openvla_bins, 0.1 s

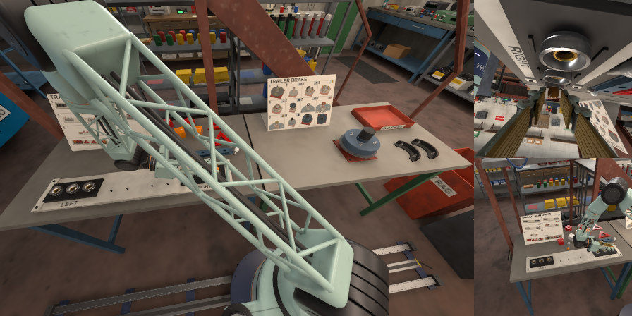R -113 49 750, 91 15 39, -14 -76 64, 35. Base. Camera 675, 0 -63 -77

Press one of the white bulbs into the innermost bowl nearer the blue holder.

128 125 124 128 128 128 51 128 128 128
